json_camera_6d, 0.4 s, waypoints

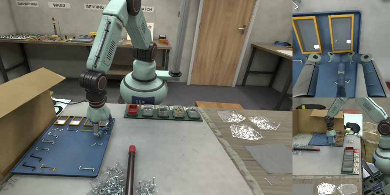R -195 149 759, -3 83 56, 83 33 -45, 2, tips 0 -8 133, 7 3 133, -9 5 132. Base. Camera 488, 4 -89 -45
{"arm": {"position": [-0.195, 0.149, 0.759], "rotation": [0.558, -0.448, 0.698, 0.829, 0.334, -0.448], "gripper": 0.002, "thumb": [0.000, -0.008, 0.133], "index": [0.007, 0.003, 0.133], "middle": [-0.009, 0.005, 0.132]}, "base": [0.000, 0.000, 0.000]}

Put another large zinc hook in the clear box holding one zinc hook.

{"arm": {"position": [-0.193, 0.140, 0.754], "rotation": [0.558, -0.449, 0.698, 0.829, 0.335, -0.448], "gripper": 0.000, "thumb": [0.000, -0.004, 0.130], "index": [0.000, 0.000, 0.127], "middle": [-0.001, 0.001, 0.127]}, "base": [0.000, 0.000, 0.000]}
